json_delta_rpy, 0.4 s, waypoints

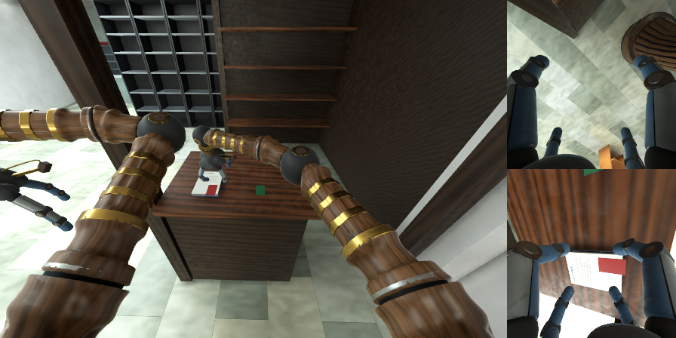R 863 216 144, 37 -3 -93, -58 77 -26, 114, tips 0 -67 179, 67 0 179, 0 67 179, -67 0 179. L 401 637 296, 0 0 -100, 0 -100 0, 195, tips 0 110 179, 110 0 179, 0 -110 179, -110 0 179. Camera 127 6 695, 81 2 -58, 2 -100 0

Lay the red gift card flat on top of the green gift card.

{"right": {"position": {"x": 11.2, "y": 48.0, "z": -45.6}, "rotation": {"roll": -0.9, "pitch": -3.6, "yaw": 5.8}, "thumb": {"thumb_x": 0.0, "thumb_y": -0.3, "thumb_z": 0.0}, "index": {"index_x": -0.3, "index_y": 0.0, "index_z": 0.6}, "middle": {"middle_x": 0.0, "middle_y": -0.3, "middle_z": 0.6}, "ring": {"ring_x": 0.3, "ring_y": 0.0, "ring_z": 0.6}}, "left": {"position": {"x": -0.1, "y": -0.2, "z": 0.1}}}
